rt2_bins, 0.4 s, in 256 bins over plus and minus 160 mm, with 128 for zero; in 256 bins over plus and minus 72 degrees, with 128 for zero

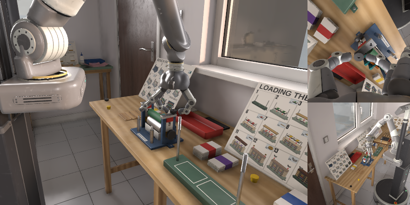R 500 70 139, 0 0 -100, -87 49 0, 37, tips 0 -31 158, 30 125 157, 0 29 160, -30 125 157. Base. Camera 236 -723 463, 21 92 -32, 98 -22 2

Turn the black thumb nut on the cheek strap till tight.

0 128 128 128 128 128 141 211 128 130 127 128 127 129 128 124 127 128 127 129 128 128 128
